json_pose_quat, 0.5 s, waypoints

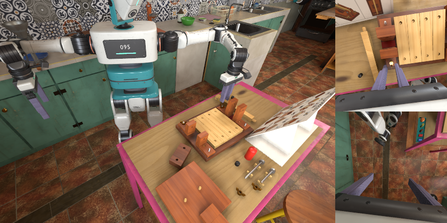R 340 -390 174, 0 0 -100, 92 40 0, 128. L 295 528 117, 0 -1 -100, 44 -90 1, 28. Base. Camera 971 116 678, -73 9 -68, 11 99 1
{"right": {"position": [0.340, -0.390, 0.174], "rotation": [0.000, 0.549, 0.836, -0.001], "gripper": 0.128}, "left": {"position": [0.295, 0.528, 0.117], "rotation": [0.005, 0.974, 0.225, -0.001], "gripper": 0.028}, "base": [0.000, 0.000, 0.000]}

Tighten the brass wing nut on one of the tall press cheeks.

{"right": {"position": [0.341, -0.389, 0.174]}, "left": {"position": [0.293, 0.529, 0.117]}, "base": [0.008, 0.000, 0.132]}
